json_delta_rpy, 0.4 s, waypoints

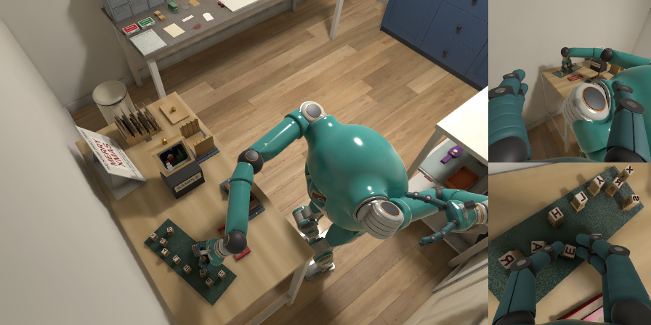R 643 104 43, 53 -24 -82, -9 -97 23, 18, tips 0 -18 145, 12 18 146, -12 17 147. L 0 302 311, 94 -32 -9, -32 -95 -2, 126, tips 0 75 145, 12 -74 147, -12 -74 147. Base. Camera 586 529 1245, -16 -53 -84, -94 33 -3

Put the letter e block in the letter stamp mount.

{"right": {"position": {"x": -0.1, "y": 0.2, "z": -2.0}, "rotation": {"roll": 0.5, "pitch": -0.2, "yaw": -0.4}, "grip": 0.10, "thumb": {"thumb_x": 0.0, "thumb_y": 3.9, "thumb_z": 0.1}, "index": {"index_x": 0.0, "index_y": -5.3, "index_z": 0.0}, "middle": {"middle_x": 0.0, "middle_y": -3.4, "middle_z": -0.4}}, "base": {"forward": 0.1, "left": -0.2, "turn_left": 0.0}}
